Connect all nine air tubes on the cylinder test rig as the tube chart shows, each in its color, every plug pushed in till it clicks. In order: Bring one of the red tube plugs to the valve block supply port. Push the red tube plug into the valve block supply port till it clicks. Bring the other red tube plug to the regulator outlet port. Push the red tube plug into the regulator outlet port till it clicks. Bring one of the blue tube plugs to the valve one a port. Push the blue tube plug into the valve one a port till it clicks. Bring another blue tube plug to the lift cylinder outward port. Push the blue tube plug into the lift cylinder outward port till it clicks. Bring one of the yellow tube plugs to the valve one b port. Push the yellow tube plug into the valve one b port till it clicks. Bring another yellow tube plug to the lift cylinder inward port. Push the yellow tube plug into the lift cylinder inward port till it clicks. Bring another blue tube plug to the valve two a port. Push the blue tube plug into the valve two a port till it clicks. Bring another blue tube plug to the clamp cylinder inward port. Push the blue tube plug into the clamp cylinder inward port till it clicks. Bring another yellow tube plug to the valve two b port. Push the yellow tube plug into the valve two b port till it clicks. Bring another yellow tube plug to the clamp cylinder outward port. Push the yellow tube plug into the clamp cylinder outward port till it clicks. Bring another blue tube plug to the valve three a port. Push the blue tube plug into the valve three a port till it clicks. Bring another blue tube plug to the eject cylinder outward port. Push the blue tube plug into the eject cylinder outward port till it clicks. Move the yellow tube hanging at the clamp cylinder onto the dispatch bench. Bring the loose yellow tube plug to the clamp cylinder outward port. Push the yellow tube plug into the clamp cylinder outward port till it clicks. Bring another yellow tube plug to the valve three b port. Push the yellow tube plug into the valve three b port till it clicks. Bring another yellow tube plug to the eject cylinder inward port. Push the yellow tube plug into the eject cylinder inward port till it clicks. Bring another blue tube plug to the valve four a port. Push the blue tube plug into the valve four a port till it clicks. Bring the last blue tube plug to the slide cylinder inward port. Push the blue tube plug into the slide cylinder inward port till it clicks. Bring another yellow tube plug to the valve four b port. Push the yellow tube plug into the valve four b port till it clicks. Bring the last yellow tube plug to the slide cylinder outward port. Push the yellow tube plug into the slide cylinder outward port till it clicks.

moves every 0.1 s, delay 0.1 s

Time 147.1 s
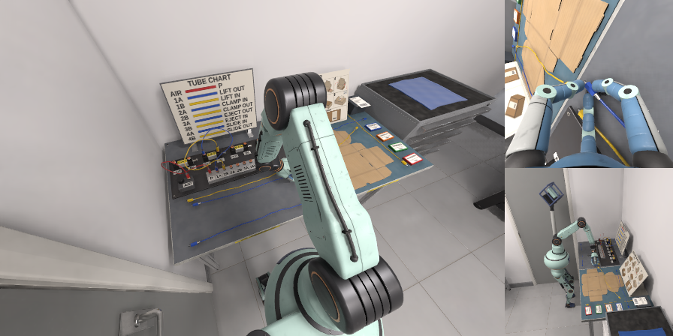C553 R560676373571567523437575479010t500487644i511505644m488506644e523554331 E480553

Rt500520487i467485471m533485471
R500500501
hold
Rt500517487
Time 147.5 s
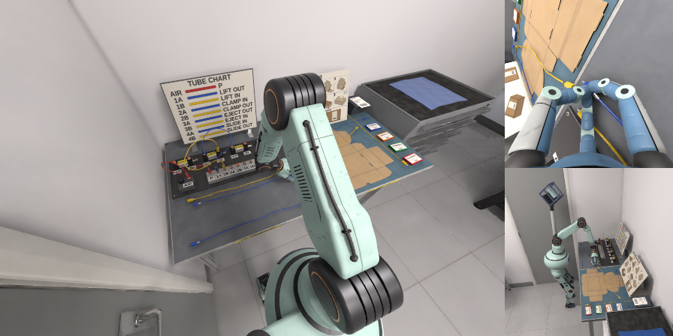C553 R560677374571566523437575479000t500496640i510502643m490502643e523554331 E480553

R500497500i467484469
R500493500
R500488500
R500485500
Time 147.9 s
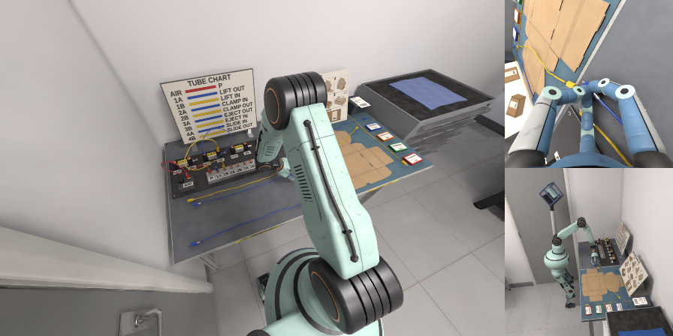C553 R560675374571566523437575479000t500496640i510502643m490502643e524553330 E480553

R500484500
R500487500
R500492500
hold
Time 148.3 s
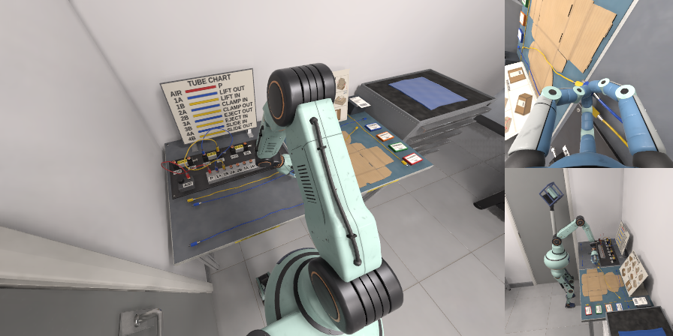C553 R559669374571567523437575479000t500496640i510502643m490502643e525548327 E480553

hold
R500508500
R500515500
R500516500
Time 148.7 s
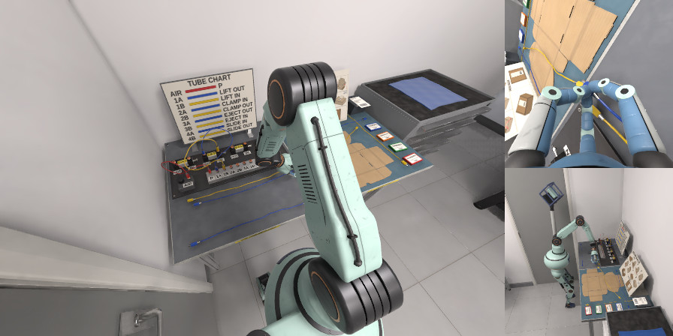C553 R559669374571566523437575479000t500496640i510502643m490502643e524548327 E480553

R500514500
R500511500
R500508500
hold
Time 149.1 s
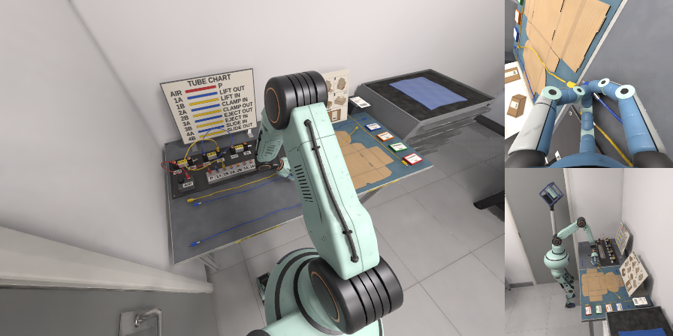C553 R560675374571566523437575479000t500496640i510502643m490502643e523553330 E480553

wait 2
Rt500514490i469486474m531486474
Rt500503498i483494489m517494489
Rt500488505i501505500m499504500
Rt500483507i509509503m491509503
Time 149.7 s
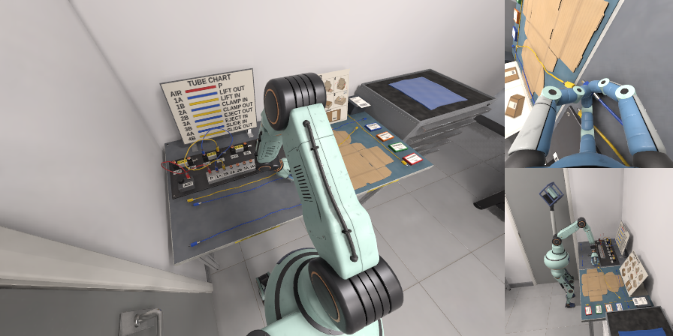C553 R560676374571566523437575479000t500496640i510502644m490502644e523554331 E480553

Ri510510503m490510503
Ri510509503m490509503
Ri506506502m494506502
Rt500499500i505505503
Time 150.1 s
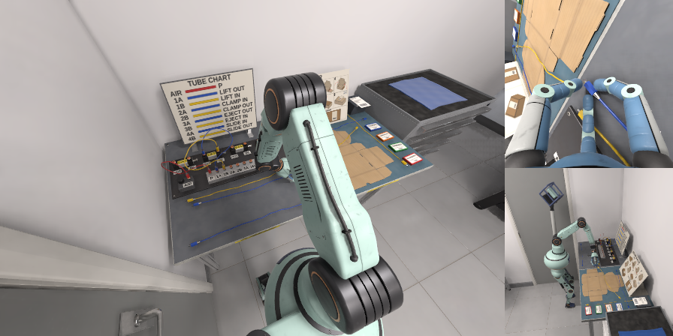C553 R560676374571566523437575479023t500480647i517508645m483508645e523553331 E480553

Ri505505503m495506503
Ri505506503
R500501500
Ri506506503m495507503
